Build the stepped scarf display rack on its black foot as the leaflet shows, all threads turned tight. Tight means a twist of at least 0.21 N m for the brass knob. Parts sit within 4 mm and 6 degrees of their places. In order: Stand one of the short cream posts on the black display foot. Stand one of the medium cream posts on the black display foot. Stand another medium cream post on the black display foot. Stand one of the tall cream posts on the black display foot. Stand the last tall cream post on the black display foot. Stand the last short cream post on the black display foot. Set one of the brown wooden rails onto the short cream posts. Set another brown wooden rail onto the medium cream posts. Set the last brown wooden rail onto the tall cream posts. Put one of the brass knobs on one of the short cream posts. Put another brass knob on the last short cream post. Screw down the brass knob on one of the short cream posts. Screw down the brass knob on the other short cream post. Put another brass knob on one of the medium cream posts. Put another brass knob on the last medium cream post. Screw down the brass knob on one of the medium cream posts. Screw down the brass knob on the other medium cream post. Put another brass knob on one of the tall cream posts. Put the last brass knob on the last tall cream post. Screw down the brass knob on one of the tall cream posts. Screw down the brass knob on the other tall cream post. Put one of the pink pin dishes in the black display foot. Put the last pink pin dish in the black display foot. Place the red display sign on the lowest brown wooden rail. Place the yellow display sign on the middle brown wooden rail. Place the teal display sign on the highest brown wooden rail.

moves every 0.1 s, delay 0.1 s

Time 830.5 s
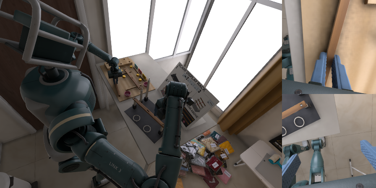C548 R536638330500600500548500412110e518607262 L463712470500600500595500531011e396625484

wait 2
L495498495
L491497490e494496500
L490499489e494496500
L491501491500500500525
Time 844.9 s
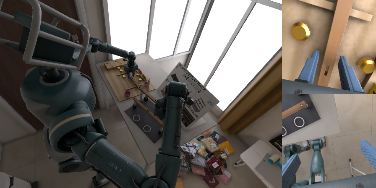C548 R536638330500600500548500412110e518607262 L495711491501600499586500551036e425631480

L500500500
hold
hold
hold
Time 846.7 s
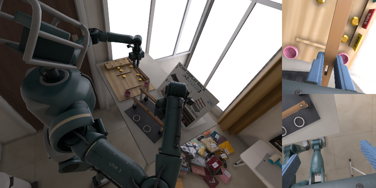C548 R536638330500600499548500412110e518607262 L505667475500600500584500554019e429613479

L521467467499498500500
L525479460500497500500
L527489455500497500500
L528494453500497500500
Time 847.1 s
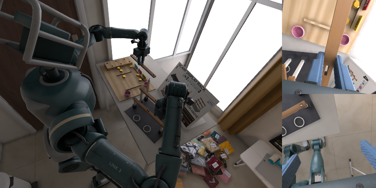C548 R536638330500600499548500412110e518607262 L513652461500600499582500557019e440606473

L529495452500497500500
L528496452500497499500
L528496453500497499500
L528496453500497500500
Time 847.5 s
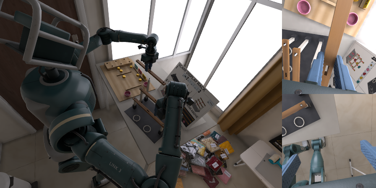C548 R536638330500600499548500412110e518607262 L526650440500600499579501561019e454604461

L529497452500497500500
L529498452500497499500
L527500454500497499500
L523504462500498499500
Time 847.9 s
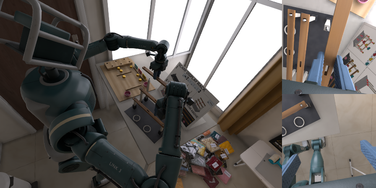C548 R536638330500600499548500412110e518607262 L538649419499600499576501565019e468604443

L517507471500498499500
L509505485
hold
hold
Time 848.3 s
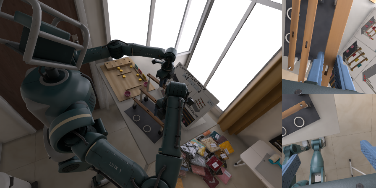C548 R536638330500600499548500412110e518607262 L546651406500600499574501567019e474605428

L500500500
L501501499
L501506499500501500500
L500511499
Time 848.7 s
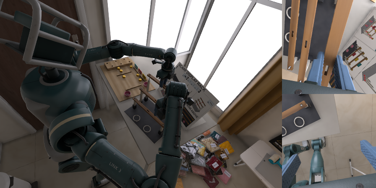C548 R536638330500600500548500412110e518607262 L546651406500600499574501567019e474605427

L499511500
L499507501
L499505501
L500505500
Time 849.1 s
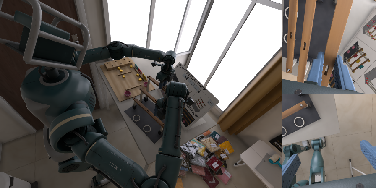C548 R536638330500600500548500412110e518607262 L546655406500600499575501566019e474607429

L500507500
L500508500
L500505501
L500502500
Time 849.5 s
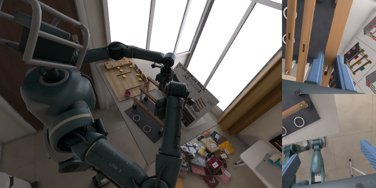C548 R536638330500600500548500412110e518607262 L546658406500600499575501566019e474609429

hold
hold
L500504500
L500508500499501500517
L500507500
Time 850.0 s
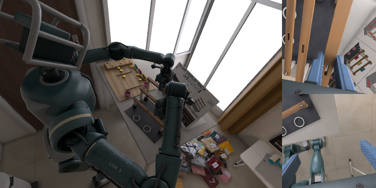C548 R536638330500600500548500412110e518607262 L546659406500600499575501566019e474609429

L500502500500500500500
hold
L500497500
L499487503500499500500
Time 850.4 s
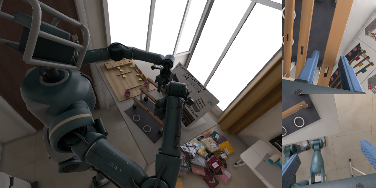C548 R536638330500600500548500412110e518607262 L546661406500600499575501566036e474610430

L497476508500497500508
L492477522500491500500
L487484536500485500500
L484491545499482501500
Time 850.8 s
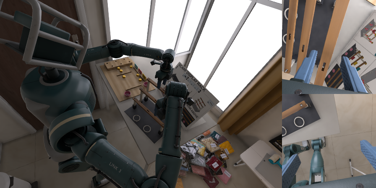C548 R536638330500600500548500412110e518607262 L544653411500600499571501570044e472606433

L483495545499482501500e480493535
L483498545500482500500
L483501545500482500500
L484512543500483501500
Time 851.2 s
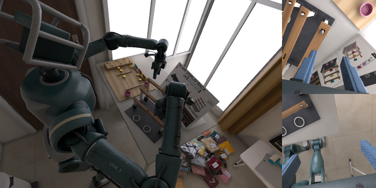C548 R536638330500600500548500412110e518608262 L537650430501600498550501587044e464603449

L485524540500485501500
L486533536500486501500
L487537534500486500500
L487539533500487500500
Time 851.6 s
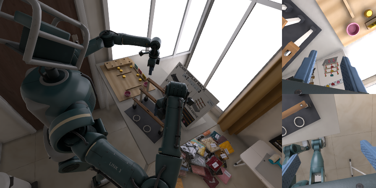C548 R536638330500600500548500412110e518608262 L530659448500600498528502596044e456608460

L487539533500487500500
L487539533501487500500
L487539532500487500500
L488539532500487500500
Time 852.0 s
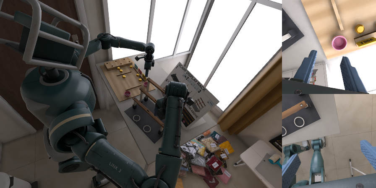C548 R536638330500600500548500412110e518607262 L525676462500600498508502600044e450616467

L488539533500487500500
L487538533501487500500
L488536531501488500500
L491529524500490500500
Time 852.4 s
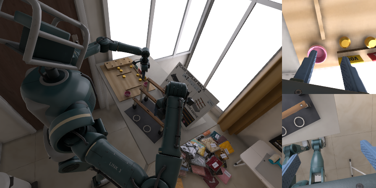C548 R536638330500600500548500412110e518607262 L519693476500600498488502599044e445624470

L494520517500493500500
L497509509
hold
hold
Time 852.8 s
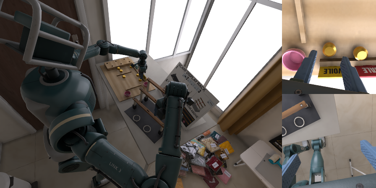C548 R536638330500600500548500412110e518607262 L516703484500600498477502597044e445629470

hold
L500512499501499500500
L499524498
L499527499
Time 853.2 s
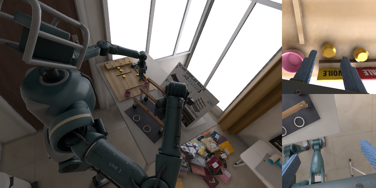C548 R536638330500600500548500412110e518607262 L516706484501600499477501597044e445630470

L500522500
L500513499
hold
hold
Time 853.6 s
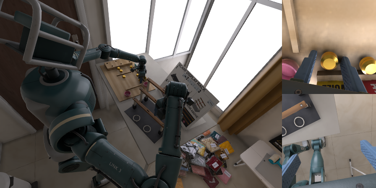C548 R536638330500600500548500412110e518607262 L516714484500600499476501597044e446635467

L500500500500500500460
L500500501500500500460
L500500500500500500460
L500500500500500500466
hold
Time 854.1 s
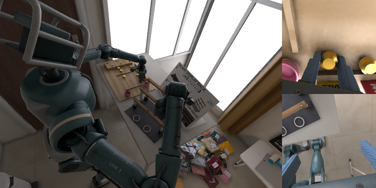C548 R536638330500600500548500412110e518607262 L516714484500600499476501597028e446635467

hold
hold
hold
L498487493
L495473484
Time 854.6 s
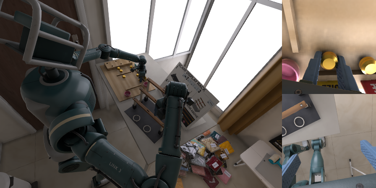C548 R536638330500600500548500412110e518607262 L516713483500600499476501597028e446635467

L491466473
L488468462
L487469456
L486470454e491480507
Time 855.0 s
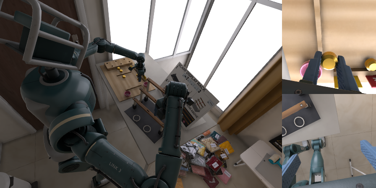C548 R536638330500600500548500412110e518607262 L512699470501600500477500597028e439627474

L485470453e493479505
L485471453
L486471453
L487472455
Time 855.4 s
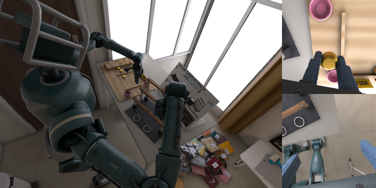C548 R536638330500600500548500412110e518608262 L506687450501600500477500597028e436618476

L490477464
L493483474
L496492487
L499498496
